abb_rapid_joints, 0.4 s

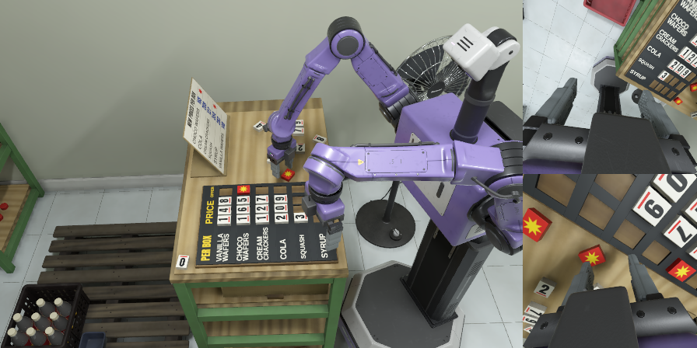R joints 150 15 -15 120 -1 -32 -118, 408 -367 88, 0 1 -100, 92 40 1, 54. L joints 159 3 28 78 20 -102 58, 500 101 404, 0 0 -100, 0 -100 0, 94. Torso joints 786. Base. Camera 801 624 1262, -20 -63 -75, -93 35 -5
T_ROB_R: MoveAbsJ [150.4,14.9,-15.4,120.4,-1.1,-31.7,-118.1], vmax, fine, tool0;
T_ROB_R: g_MoveTo 53.8;
T_ROB_L: MoveAbsJ [159.3,2.6,27.8,77.9,20.1,-102.1,58.4], vmax, fine, tool0;
T_ROB_L: g_MoveTo 94.0;
Set_torso [786.4];
Set_base [0.0,0.0,0.0];

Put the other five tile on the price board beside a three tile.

T_ROB_R: MoveAbsJ [150.5,32.5,-23.7,109.5,-16.4,-37.1,-144.4], vmax, fine, tool0;
T_ROB_L: MoveAbsJ [159.2,2.7,27.8,78.0,20.0,-102.1,58.3], vmax, fine, tool0;
